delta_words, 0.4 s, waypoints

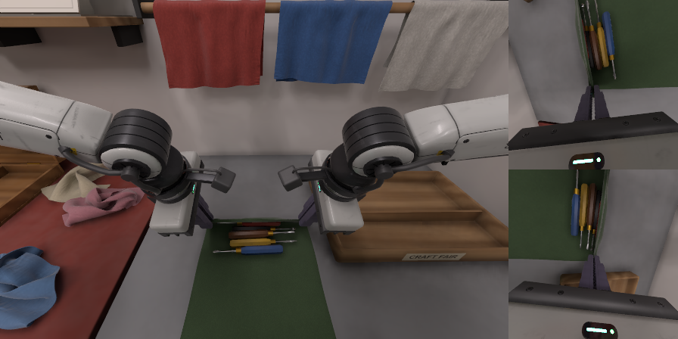R 112 352 287, -9 93 35, 0 -35 94, 3. L -105 354 285, 9 93 35, -1 35 -94, 7. Base. Camera 412, 0 60 80, 100 0 0

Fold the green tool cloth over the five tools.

R right 1 down 2 near 11 tipaway 2 open 1 L left 1 down 2 near 11 tipaway 2 close 2 B500500500
